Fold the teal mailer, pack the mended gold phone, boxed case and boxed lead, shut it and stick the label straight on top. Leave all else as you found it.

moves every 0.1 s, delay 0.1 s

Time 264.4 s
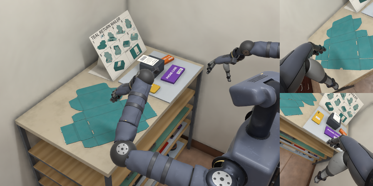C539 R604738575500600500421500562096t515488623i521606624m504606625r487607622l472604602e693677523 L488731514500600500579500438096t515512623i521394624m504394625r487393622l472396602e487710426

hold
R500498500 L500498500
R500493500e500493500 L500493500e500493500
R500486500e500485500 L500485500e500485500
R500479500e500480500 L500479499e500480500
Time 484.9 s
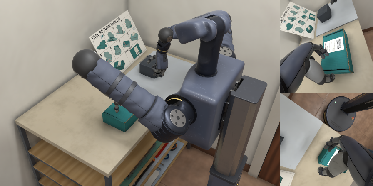C539 R520734588441570540550571450057t515511624i524583625m506583625r490540566l479539559e605678608 L476749531500600500482500402057t515489624i524417625m506417626r490459566l479461560e458640457

L470492465500485500500e483506446
L465491457499481500500e483510433
L468492459499482500500e489512438
L479495472500488500500e496508459
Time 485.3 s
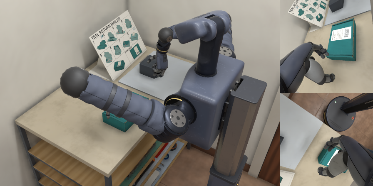C539 R520734587441570540550571450057t515511624i524583625m506583625r490540566l479539559e605678608 L463745515500600500507500400057t515489624i524417625m506417626r490459566l479461560e452644432

L491498489e499503483
Le500500498
L501500503499500500500
hold
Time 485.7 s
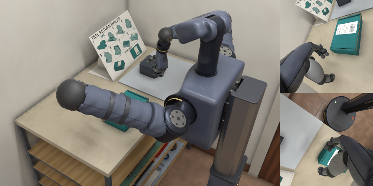C539 R520734588441570540550571450057t515511624i524583625m506583625r490540566l479539559e605678608 L461745512500600500511500401057t515489624i524417625m506417626r490459566l479461560e452645427

hold
hold
hold
hold
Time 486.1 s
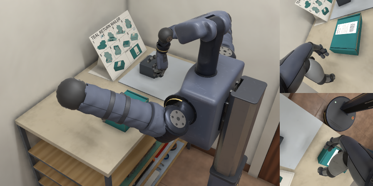C539 R520734587441570540550571450057t515511624i524583625m506583625r490540566l479539559e605678608 L461745512501600500511500401057t515489624i524417625m506417626r490459566l479461560e452645428

L500500500
hold
hold
hold
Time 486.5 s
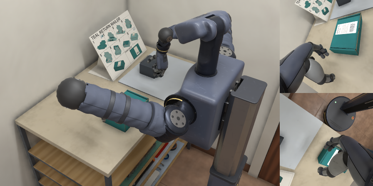C539 R520734587441570540550571450057t515511624i524583625m506583625r490540566l479539559e605678608 L461745512501600500511500401057t515489624i524417625m506417626r490459566l479461560e452645428

hold
hold
hold
hold
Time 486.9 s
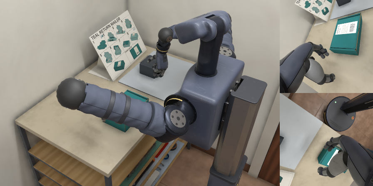C539 R520734588441570540550571450057t515511624i524583625m506583625r490540566l479539559e605678608 L461745512501600500511500401057t515489624i524417625m506417626r490459566l479461560e452645428

hold
hold
hold
hold
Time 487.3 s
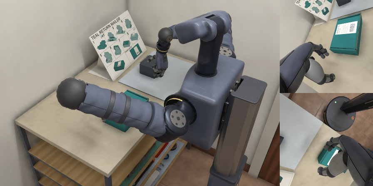C539 R520734588441570540550571450057t515511624i524583625m506583625r490540566l479539559e605678608 L461745512501600500511500401057t515489624i524417625m506417626r490459566l479461560e452645428

done
